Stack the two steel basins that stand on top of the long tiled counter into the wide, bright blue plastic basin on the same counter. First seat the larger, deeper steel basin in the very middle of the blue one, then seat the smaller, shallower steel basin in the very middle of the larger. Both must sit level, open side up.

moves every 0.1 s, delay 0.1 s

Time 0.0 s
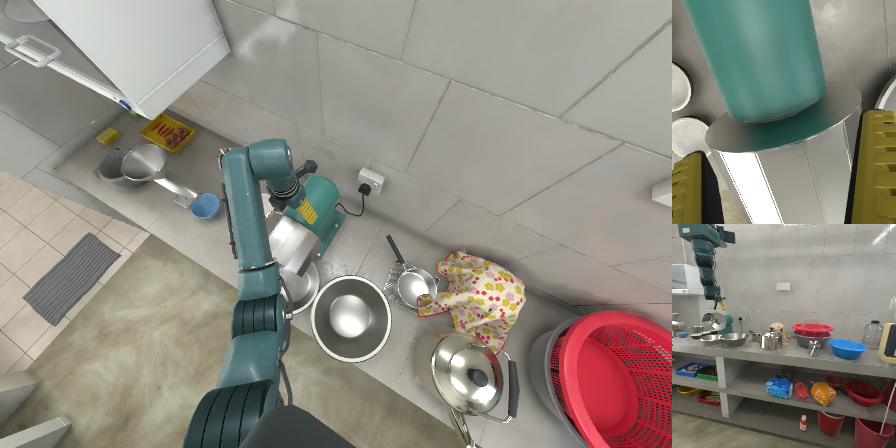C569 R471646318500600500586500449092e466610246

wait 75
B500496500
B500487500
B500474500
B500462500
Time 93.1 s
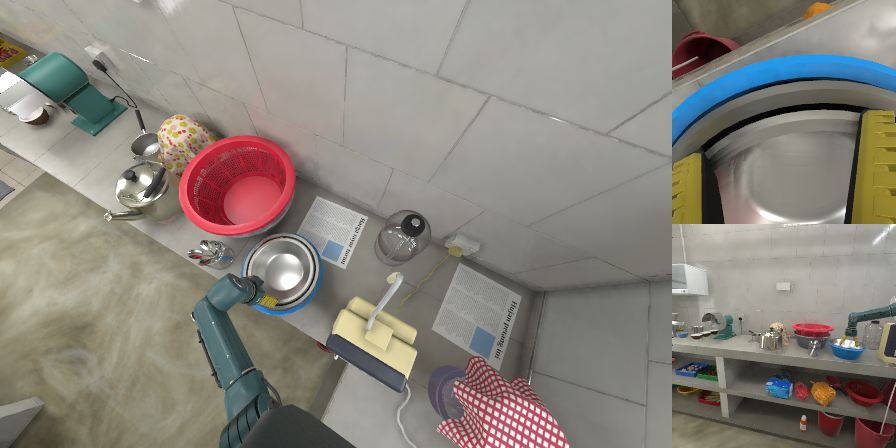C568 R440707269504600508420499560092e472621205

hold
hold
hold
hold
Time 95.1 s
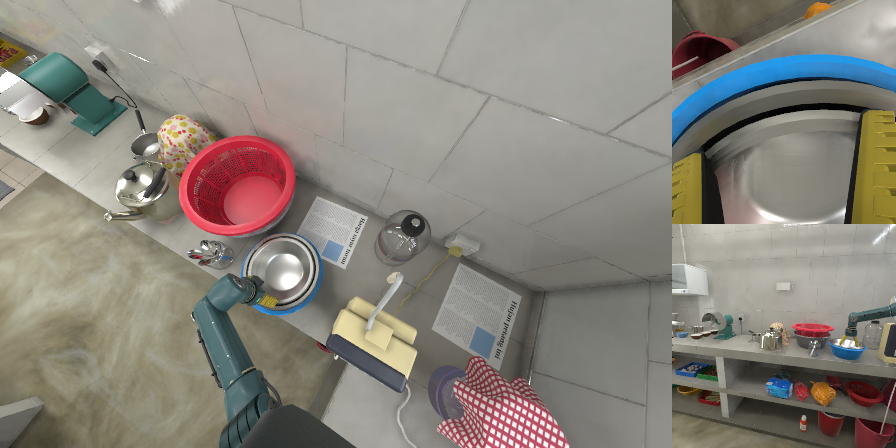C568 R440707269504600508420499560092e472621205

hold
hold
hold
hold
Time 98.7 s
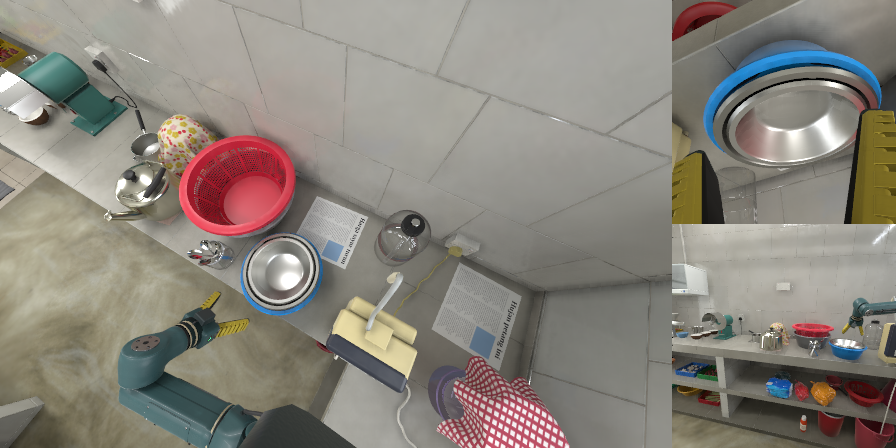C568 R429679254530586540420500560091e477618197

hold
hold
hold
hold
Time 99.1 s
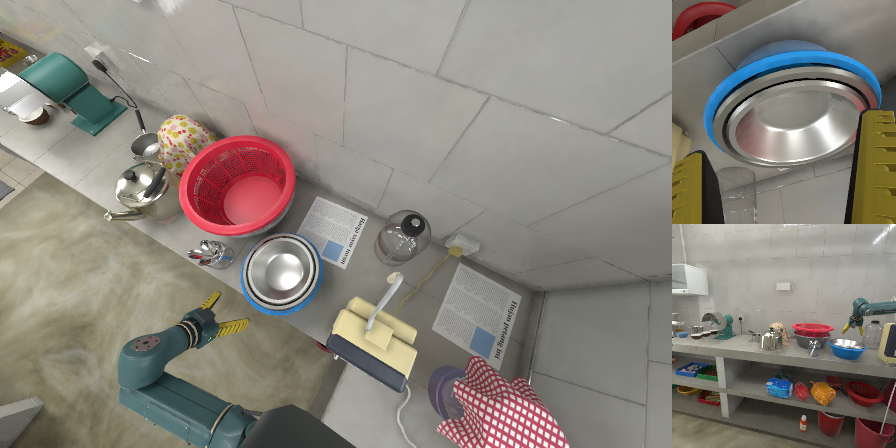C568 R429679254530586540420500560091e477618197

hold
hold
hold
hold
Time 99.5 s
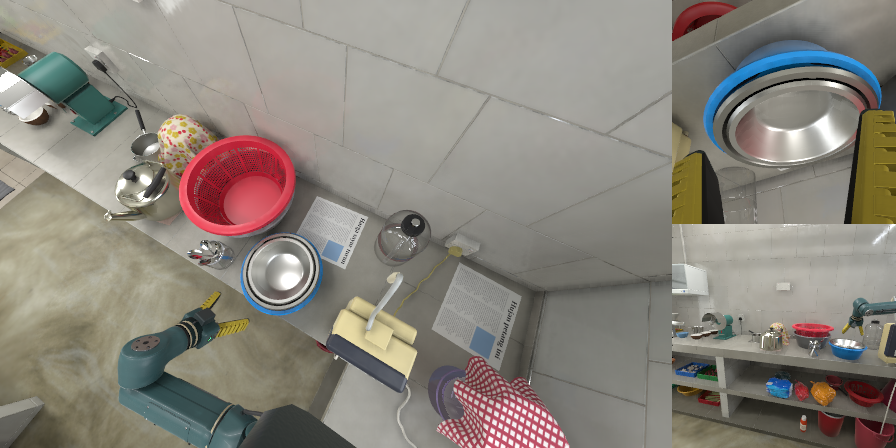C568 R429679254530586540420500560091e477618197

hold
hold
hold
hold
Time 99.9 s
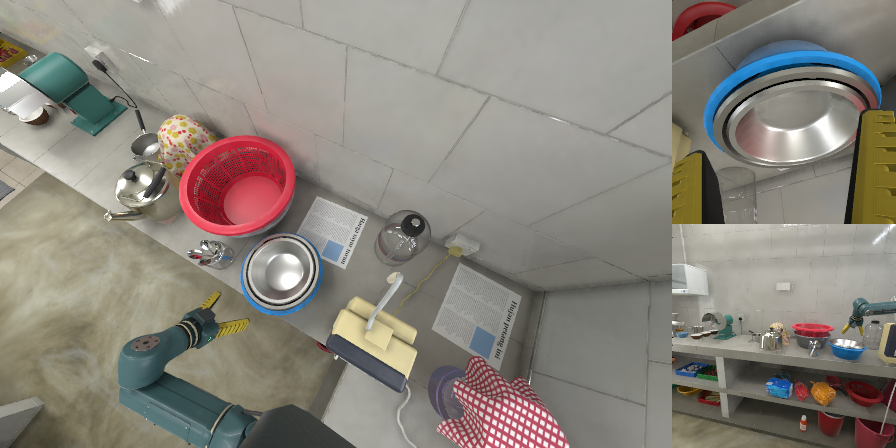C568 R429679254530586540420500560091e477618197

hold
hold
hold
hold
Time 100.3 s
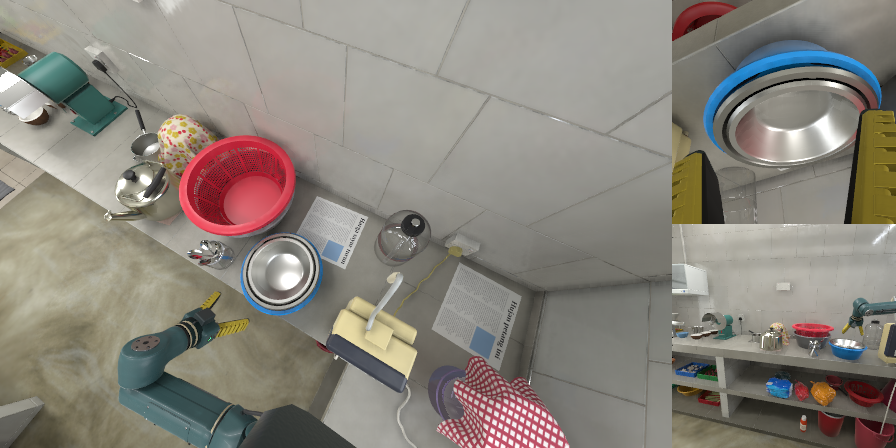C568 R429679254530586540420500560091e477618197

hold
hold
hold
hold
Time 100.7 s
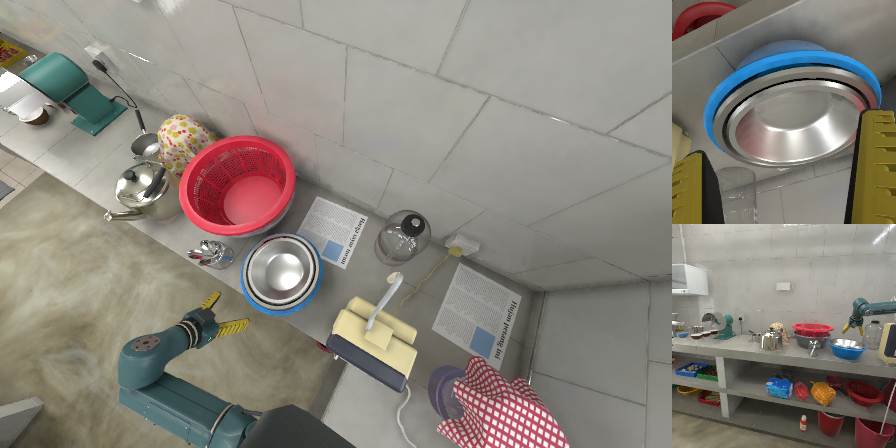C568 R429679254530586540420500560091e477618197

hold
hold
hold
hold
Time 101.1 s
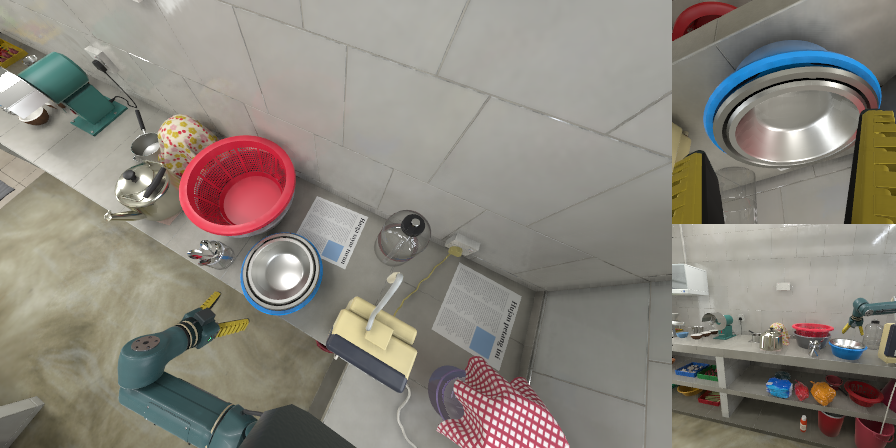C568 R429679254530586540420500560091e477618197

hold
hold
hold
hold
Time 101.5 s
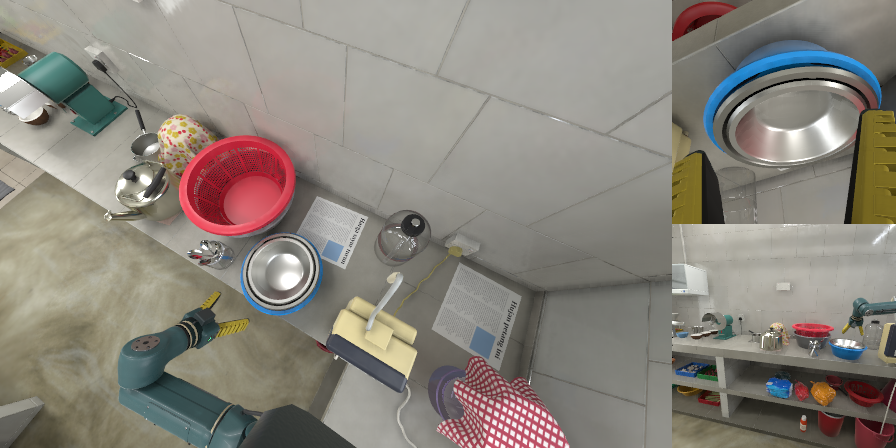C568 R429679254530586540420500560091e477618197

hold
hold
hold
hold
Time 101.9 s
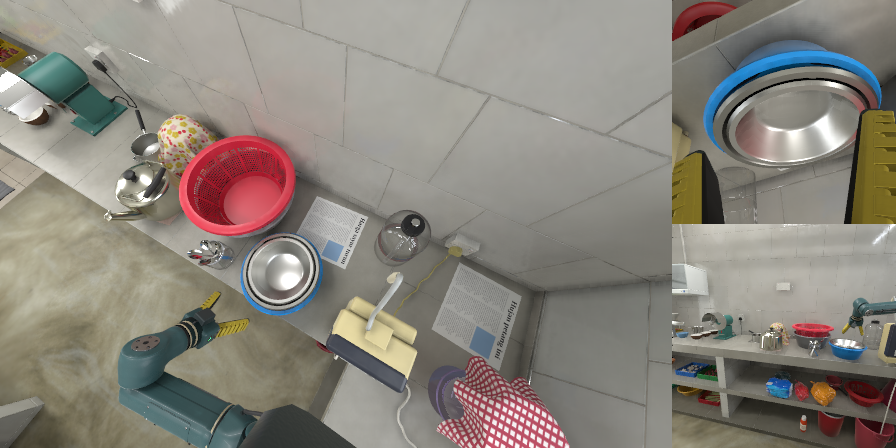C568 R429679254530586540420500560091e477618197

hold
hold
hold
hold
